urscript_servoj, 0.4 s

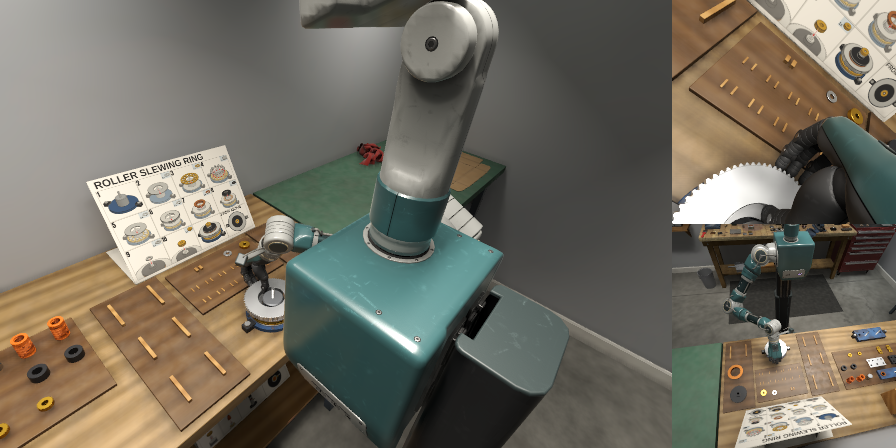R joints 23 39 -42 113 25 -82 46, 479 -135 50, -16 -1 -99, 99 1 -16, 37, tips 14 19 124, 20 70 125, 4 71 125, -13 67 121, -28 68 109. Torso joints 819. Base. Camera -78 294 757, 49 -66 -57, -75 -65 11
servoj([0.4003, 0.6810, -0.7259, 1.9644, 0.4319, -1.4270, 0.7979])
rq_move(158)
set_thumb([0.014, 0.019, 0.124])
set_index([0.020, 0.070, 0.125])
set_middle([0.004, 0.071, 0.125])
set_ring([-0.013, 0.067, 0.121])
set_little([-0.028, 0.068, 0.109])
set_torso([0.819])
set_base([0.000, 0.000, 0.0000])

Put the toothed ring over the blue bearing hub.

servoj([0.4796, 0.6424, -0.7166, 1.9080, 0.5799, -1.5746, 0.7566])
rq_move(138)
set_thumb([0.015, 0.017, 0.124])
set_index([0.020, 0.075, 0.125])
set_middle([0.004, 0.075, 0.125])
set_ring([-0.013, 0.075, 0.121])
set_little([-0.028, 0.078, 0.109])
set_base([0.000, 0.000, 0.0001])
